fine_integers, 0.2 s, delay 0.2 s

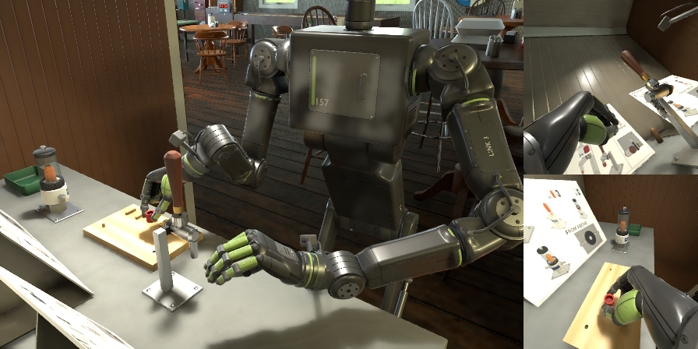R 443 -297 929, 58 -2 -81, -5 -100 0, 7, tips 15 31 124, 15 61 126, 7 45 63, -10 43 56, -22 42 50. L 565 -14 970, 65 -68 -32, -22 23 -95, 0, tips 15 -41 124, 21 -51 125, 4 -50 125, -12 -51 122, -28 -53 109. Base. Camera 979 357 1393, -76 -50 -42, -54 84 -2
44295,-29740,92877,29805,-689,9522,688,1514,3121,12391,1536,6137,12552,683,4480,6286,-998,4321,5595,-2192,4192,5050,56507,-1367,97019,-8403,20926,-14974,0,1494,-4094,12363,2116,-5109,12533,433,-4987,12466,-1228,-5083,12173,-2797,-5305,10905,0,0,0

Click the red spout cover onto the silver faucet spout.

45866,-19097,92866,29888,-364,9567,0,1552,3894,12190,1648,5275,12314,677,4433,6330,-1022,4262,5579,-2134,4152,5083,56507,-1343,96975,-8399,20932,-14977,0,1570,-4398,12270,2078,-4811,12472,436,-4980,12508,-1229,-5109,12173,-2786,-5334,10905,-2,-4,0
